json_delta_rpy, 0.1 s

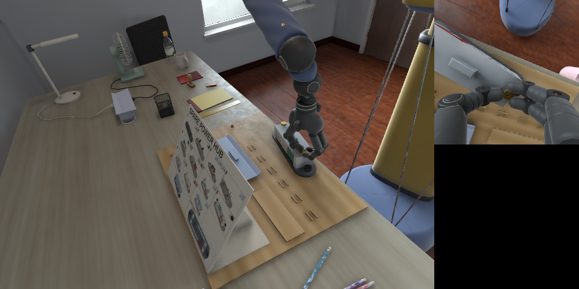R 617 -177 79, -1 6 -100, -6 100 6, 5, tips 0 -15 158, 15 9 160, -15 15 159. Camera 1191 188 707, -41 -64 -65, -77 62 -13

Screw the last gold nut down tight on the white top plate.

{"arm": {"position": {"x": 0.0, "y": -0.7, "z": 0.0}, "rotation": {"roll": -0.4, "pitch": -0.2, "yaw": -10.0}, "grip": 0.00}}
